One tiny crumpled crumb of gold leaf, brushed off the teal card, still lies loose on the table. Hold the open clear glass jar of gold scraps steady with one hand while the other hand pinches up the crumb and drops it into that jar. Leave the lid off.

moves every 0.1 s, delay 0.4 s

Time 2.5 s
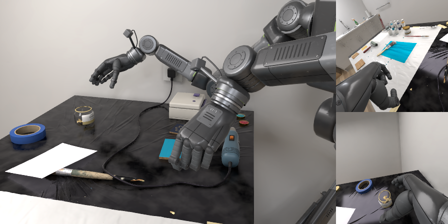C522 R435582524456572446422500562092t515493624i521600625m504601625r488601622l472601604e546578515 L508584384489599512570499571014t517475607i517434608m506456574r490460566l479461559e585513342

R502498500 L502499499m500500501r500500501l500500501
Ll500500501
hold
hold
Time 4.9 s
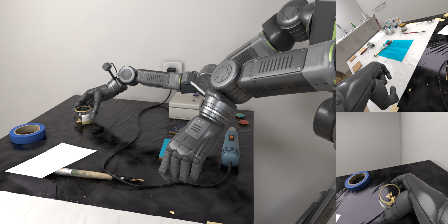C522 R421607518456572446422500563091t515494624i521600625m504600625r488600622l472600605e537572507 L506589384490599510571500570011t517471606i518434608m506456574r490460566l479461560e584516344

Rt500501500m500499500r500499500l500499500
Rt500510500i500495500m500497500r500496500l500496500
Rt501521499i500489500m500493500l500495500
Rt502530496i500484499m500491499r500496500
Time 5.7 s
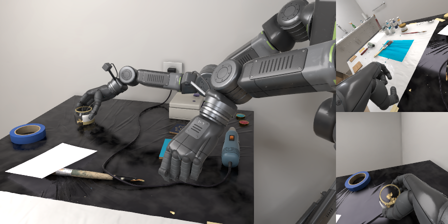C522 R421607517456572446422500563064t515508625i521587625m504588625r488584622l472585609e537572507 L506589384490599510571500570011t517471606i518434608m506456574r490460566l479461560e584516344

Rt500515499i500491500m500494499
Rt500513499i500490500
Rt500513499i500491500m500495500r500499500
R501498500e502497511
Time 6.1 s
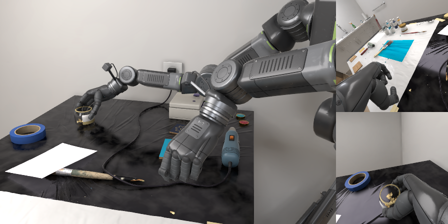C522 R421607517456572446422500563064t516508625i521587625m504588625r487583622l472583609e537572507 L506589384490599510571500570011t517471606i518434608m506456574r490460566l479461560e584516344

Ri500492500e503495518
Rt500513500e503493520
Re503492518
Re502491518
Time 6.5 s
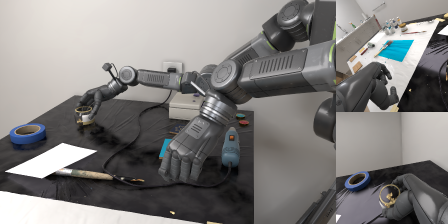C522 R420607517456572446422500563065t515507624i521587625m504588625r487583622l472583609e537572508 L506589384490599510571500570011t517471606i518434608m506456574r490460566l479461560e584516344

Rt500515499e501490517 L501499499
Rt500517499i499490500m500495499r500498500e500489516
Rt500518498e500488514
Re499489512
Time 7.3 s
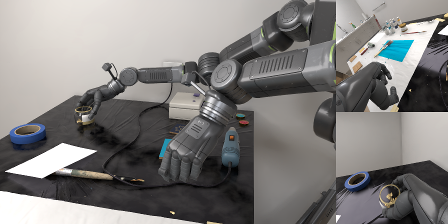C522 R420607517456572446422500563064t515508624i521587626m504588625r487583622l472583609e539565523 L506589384490599510571500570011t517471606i518434608m506456574r490460566l479461560e584516344

Ri500493500r500499500
R502495499t500514500i500492500
R503488497t500517499i500490500m500495500
R504479493t501518498m500494499r501498500
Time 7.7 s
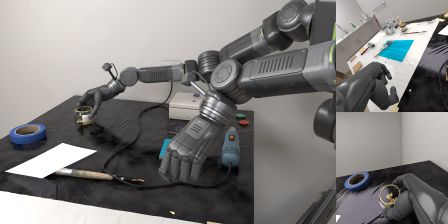C522 R420607518456572446422500563065t515507625i521587626m504587625r487582622l472583609e539564523 L506589384490599510571500570011t517471606i518434608m506456574r490460566l479461560e584516344

R507472486t501520498i500489499
R512471477t501519498
R517478465500496500500t501517499i500490500
R519486458500492500500t500514499i500492500m501495499r500499500
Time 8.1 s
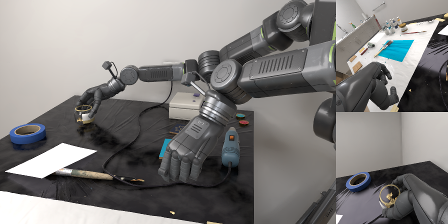C522 R421603516456572446422500563064t515508625i521587626m504588626r487583622l472583609e540564525 L506589384490599510571500570011t517471606i518434608m506456574r490460566l479461560e584516344

R520494454500488500500t500512499i500493500
R520497453500486500500t500511500m500496500e505502502
R521499453499486500500e503502501
R520497454499486501500t501511500i499494500m500497500
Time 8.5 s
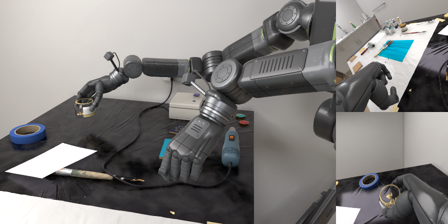C522 R427595503459572444419500559064t515507624i521587625m504587625r488583622l472583609e545566529 L506589384490599510571500570011t517471606i518434608m506456574r490460566l479461560e584516344

R521499454500486500500t501512500
R520498454500486500500t501514499i500492500m500496499
R520498453500486500500t501515499
R520497453499486500500
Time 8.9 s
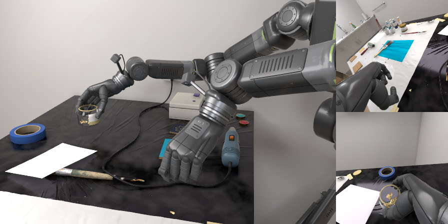C522 R435595483471572437409500542065t515507625i521586625m504587625r488583622l472583609e546568529 L506589384490599510571500570011t517471606i518434608m506456574r490460566l479461560e584516344

R520497453499486500500
R520498454500486500500t501513500
R520498454500486500500t501512500i500493500m500496500
R520498454500486500500 L501500500500499500500
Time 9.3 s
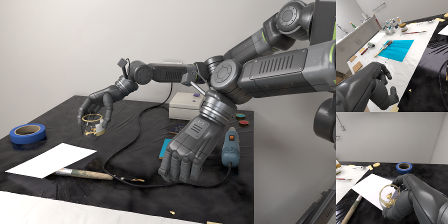C522 R443595463484572433403500523065t515507624i521587625m504588625r488583622l472583609e545570525 L506589384490599510571500570011t517471606i518434608m506456574r490460566l479461560e584516344

R520498453500486500500t500513499 L501505502
R520498453500486500500t500515499i499492500m500495500 L501510503500498500500
R520498453499486500500 L500514504500498500500
R520498453499487500500 L499516505500498500500
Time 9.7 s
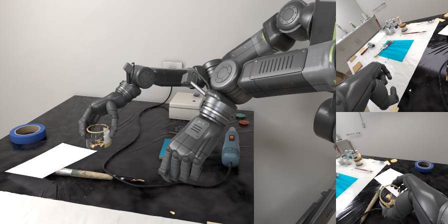C522 R452595443498572431400500502065t515507625i521587625m504588625r488583622l472583609e543572519 L506589384490599510571500571011t517471606i518434608m506456574r490460566l479461560e583516344

R520498453500488500500t501513499i500492500 L500517506500498500500
R520501455500490500500 L500516505500497500500
R519508459500494500500t501512500i500493500m500496500e498505477 L500515504500497500500
R517515465t500511500e502508480 L500515504
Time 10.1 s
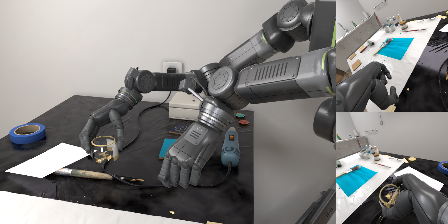C522 R460595423512572431402500483065t515507624i520587625m504588626r488583622l472583609e539574509 L506595386490599510569500572011t517471606i518434608m506456574r490460566l479461560e582520347

R512520476t500510500e505509484 L500513505500498501500
R508522485t500511500e506509488 L501511504e498513507
R505519492t500513500e505507492 L500509503499498500500e499514505
R503513496m501496499e503504496 L500507502e500513503
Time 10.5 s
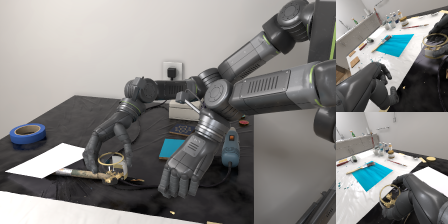C522 R467598406519572433404500473065t515507624i521587625m504587626r488583622l472583609e538576499 L505602388490599510566499575011t517471606i518434608m506456574r490460566l479461560e580524350

R502505498t501515499i500492500
Rt501516499i500491500m500495499
R501498500t501517499
Rt501516499
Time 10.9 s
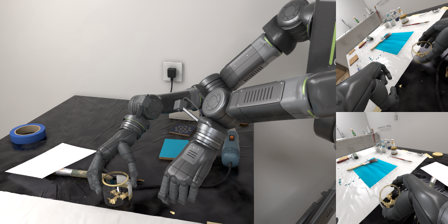C522 R469607401519572433404501473065t515507625i521587625m504587626r488583622l472583609e540579496 L505606389490599509565500576011t517471606i518434608m506456574r490460566l479461560e579530352

Rt500515499 L501500500
L501501501
Rt500514499i500492500 L500503503
L499503503e500509503
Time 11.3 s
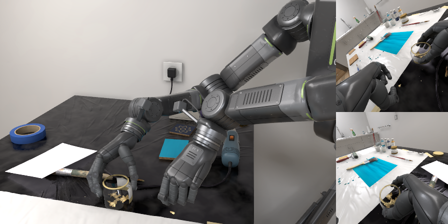C522 R469607401519572433404500473065t515507625i521587625m504588625r488583622l472583609e540579495 L505607389490599508564500576011t517471606i518434608m506456574r490460566l479461560e579530352

L500504503501500501500e501511502
Rt501513500m500496500 L500504502e501509502
L499503502e500507503
L500504503e499508504
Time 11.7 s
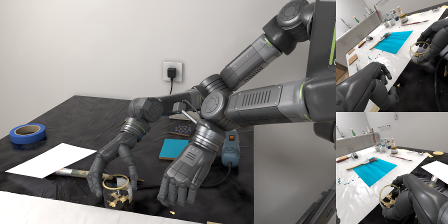C522 R469607401519572433404500473065t515507624i521587625m504587625r488583622l472583609e540579495 L504608390490599508565500576011t517471606i518434608m506456574r490460566l479461560e579532354

Rt500514499 L500503503e499508504
Rt500517499i500490500m501494499r500498499 L499503503e500507504
Rt501518499 L499503503e500508505
Rt501517499 L499504503e500508505
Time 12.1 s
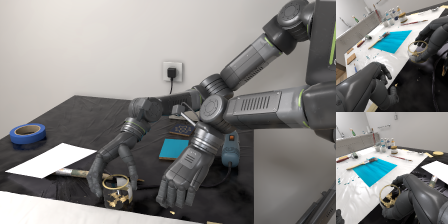C522 R469607401519572433404500473065t515507625i521587625m504588626r488583622l472583609e540579495 L504610391489599509564500576011t517471606i518434608m506456574r490460566l479461560e579535354

L500504502e500508503
L501504500e502509501
L501504497e503510499
L501504496e503510500
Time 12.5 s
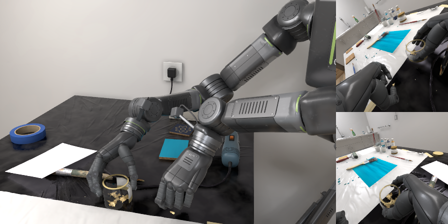C522 R469607401519572433404500473064t515507625i521586626m505587625r488582621l472583609e540579495 L503612393489599509564500576011t517471606i518434608m506456574r490460566l479461560e579538356

L502505497e503510500
Rt500516499i499491500m500495500r500499500 L501502498e503509500
L501502498e503509500
L501502498e503509500
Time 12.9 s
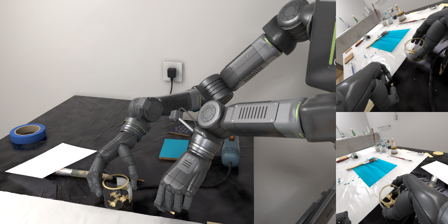C522 R469607401519572433404500473064t515507625i521586626m505587625r488582621l472583609e540579495 L503615392489599509564500576011t517471606i518434608m506456574r490460566l479461560e580542356

L501502498e503508501
L501503498e503509501
L501502498e503509501
L501503498e503509501
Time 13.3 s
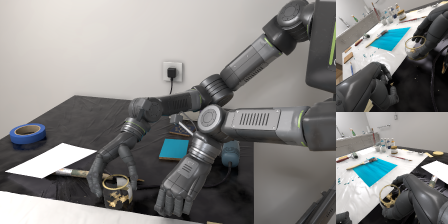C522 R469607401519572433404500473065t515507625i521587626m504588626r487582621l472583609e540579495 L502616391489599509565500576011t517471606i518434608m506456574r490460566l479461560e582546355

L501503498e503508501
L501503498e503508501
L501502498e503507501
L502499500e499498501
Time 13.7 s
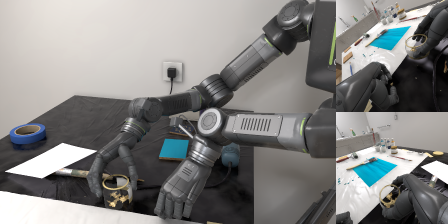C522 R469607401519572433404500473065t515507625i521587626m504588626r487582621l472583609e540579495 L502617391489599509565500576011t517471606i518434608m506456574r490460566l479461560e583550356

hold
hold
L501499500
hold
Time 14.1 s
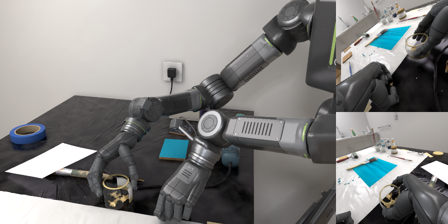C522 R469607401519572433404500473065t515507625i521587626m504588626r487582621l472583609e540579495 L502618390489599509564500576011t518471606i518434607m506456574r490460566l479461560e584551356

hold
Li500501501
Lt500501501
L502502500
L503506500i499500500
hold
L503506500
hold
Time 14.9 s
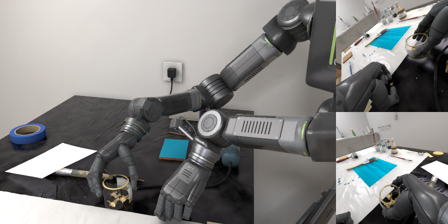C522 R469607401519572433404500473065t515507625i521587626m504588626r487582621l472583609e540579495 L502618390489599509564500576011t517472606i518435608m506456574r490460566l479461560e584550356

Lt500501501
Lt500498501i500502501
Lt500496501i500504501
hold
Lt500496501i501504501
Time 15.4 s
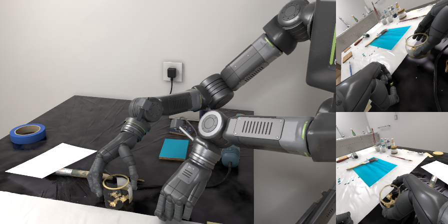C522 R469607401519572433404500473065t515507625i521587626m504588626r487582621l472583609e540579495 L503618390489599509565500576011t518471606i518435607m506456574r490460566l479461560e584551356

Rt501517499i500490500m499494499 Li501504501
Li501504501
Lt500498501i500504501
Lt500498501i500504501
Lt500497501i500504501
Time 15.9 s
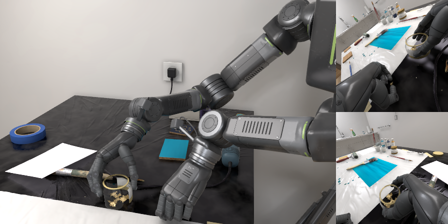C522 R469607401519572433404500473065t515507625i521587626m504588626r487582621l472583609e540579495 L503618390489599509565500576005t518468606i518439607m506456574r490460566l479461560e584551356

Lt500497501i500504501
Li500504501
Lt500501500i500501500r500500499
Lt500498498i500503498m500500498r500500498l500500498
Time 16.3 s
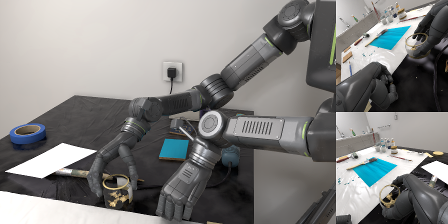C522 R469607401519572433404500473064t515507625i521587626m503587625r487582621l472583609e540579495 L503618390489599509565500576000t518465606i519445607m506456574r490460566l479461560e584551356

Lm500500497r500500497
Lt500496499m500500497r500500497l501500497
Lt500497500m500500497r500500497
hold
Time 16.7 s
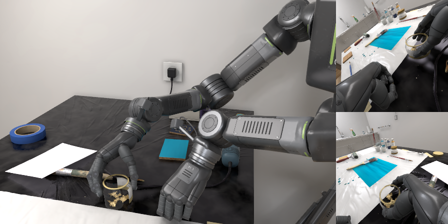C522 R469607401519572433404500473064t515507625i521587626m503587625r487582621l472583609e540579495 L502618390488599509565500576000t518464606i519446607m506456574r490460566l479461560e584551356

Lm500500497r500499498l500499498
hold
hold
L503500500m500500499r499499499
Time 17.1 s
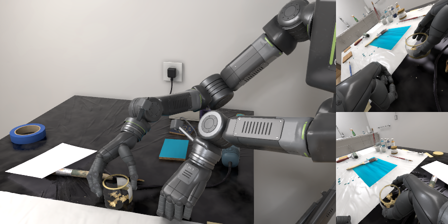C522 R469607401519572433404500473064t515507625i521587626m503587625r487582621l472583609e540579495 L502618390489599509565500576000t518464605i519446606m506456569r490460562l479461556e584551356

L503496500m500500498r499499498l500500499
L502492500l500499498
L501489500i500502500r500499498
L500486500i500501500
L499484500500501500500t500499500i500501500l501500500
L499477500502502502500m500500501r500501501l501501501
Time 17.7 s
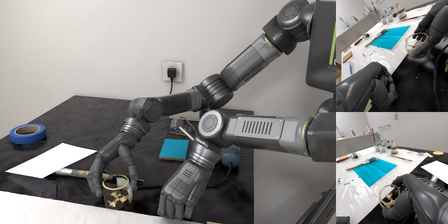C522 R469607401519572433404500473064t515507625i521587626m503587625r487582621l472583609e540579495 L503618390489599509565500576000t518463606i519448606m506456567r490458560l478460554e584550355

L498470500504503504500
L493461500508505507500i500502500r500501502l500501501
Rt500516499m501495500 L486458502511508510500m500500501l500500501
L474464505512509512500t500498499
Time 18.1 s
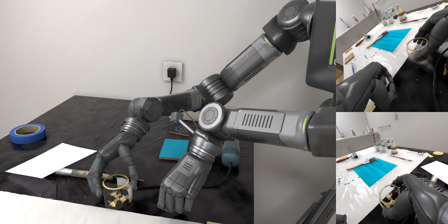C522 R469607401519572433404500473064t515507625i521587626m503587625r487582621l472583609e540579495 L502612391489599510565500576000t518463606i519448607m506456566r490458558l479459553e583547353

L463475508513509512500
L457490510512508511500
L458501510511507510500
L463508509509506509500
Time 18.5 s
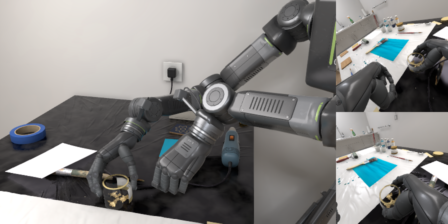C522 R469607401519572433404500473064t515507625i521587626m504587626r487582621l472583609e540579495 L497596392479595523572499570000t518463606i519449607m506456567r490459560l478460554e585541346

L471509507507505507500
L478508505
L485507504
L492504503
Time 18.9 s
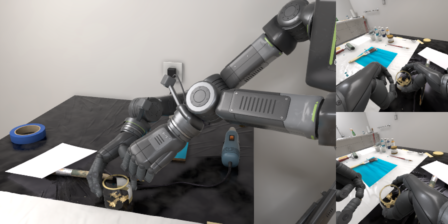C522 R469607401519572433404500473065t515507625i521587626m504587626r487582621l472583609e540579495 L479593397470586542579498561000t518463606i519449608m506456567r490459561l478460555e582544354

hold
Li500503498
hold
L502500499
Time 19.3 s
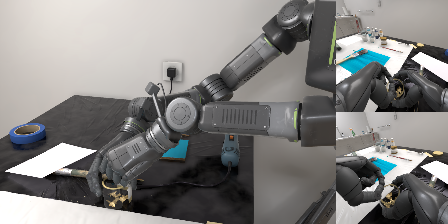C522 R469607401519572433404500473065t515507625i521587626m504587626r487582621l472583609e540579495 L470596399468582547582499558000t518463606i519449608m506456567r490459561l478460555e579545361

hold
hold
L502499500
hold
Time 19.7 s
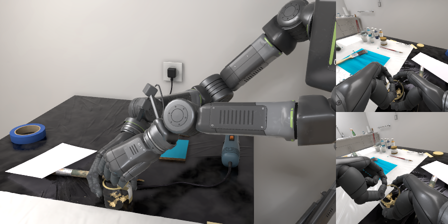C522 R469607401519572433404500473065t515507625i521587626m504587626r487582621l472583609e540579495 L470596400468583546581499558000t518463606i519449607m506456567r490459561l478460555e579545363

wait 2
Lt500499500i500501499
Lt500499500i500501500
Lt500501500i500499500
Lt500502500i500498500
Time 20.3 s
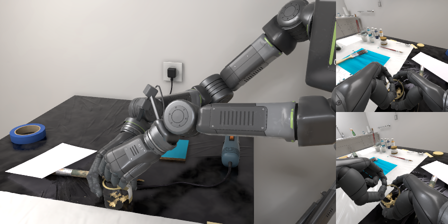C522 R469607401519572433404500473065t515507625i521587626m504587626r487582621l472583609e540579495 L470597400468583546581499558000t518463606i519449607m506456567r490459561l478460555e579545362

Lt500503500i500497500
Lt500508500i499490500m500500502r500500502l500500502
Li498490500m500500505r500501503
Lt500503500i499492500m500500505l500500503
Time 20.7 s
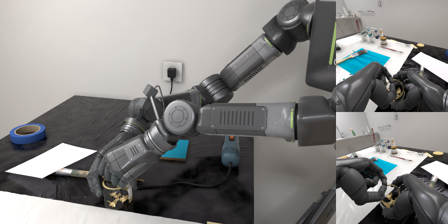C522 R469607401519572433404500473065t515507625i521587626m504587626r487582621l472583609e540579495 L470597400468583546581499558000t518463606i519448607m506456568r490459561l478460555e579545362

Lm500501503r500501503
Lm500500502r500500502
Lr500500502l500500501
hold
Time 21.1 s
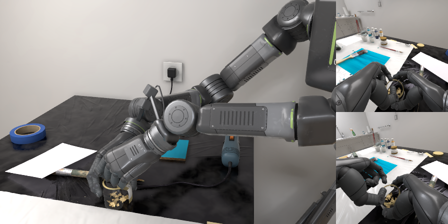C522 R469607401519572433404500473065t515507625i521587626m504587626r487582621l472583609e540579495 L470597400468583546581499558008t517470606i518438607m507456572r490460563l478460557e579545362

hold
Ll501501501
hold
L502497500
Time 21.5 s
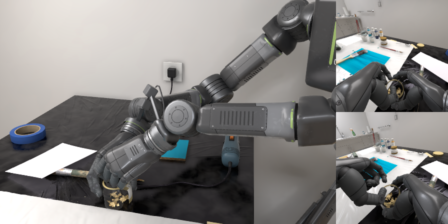C522 R469607401519572433404500473065t515507625i521587626m504587626r487582621l472583609e540579495 L470597400468583546581499558008t518469606i518436608m507457574r490460566l478460558e579545362

hold
hold
hold
L512489497
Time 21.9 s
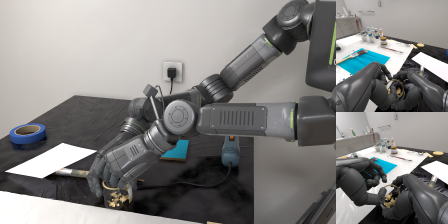C522 R469607401519572433404500473065t515507625i521587626m504587626r487582621l472583609e540579495 L470596400468583546581499558008t518469606i518436608m507457574r490460566l479461559e579545362

L522480494
Rt501517499m500494499r500499501 L529476491
R502497500 L531478492
R501491502 L529481493e516499472
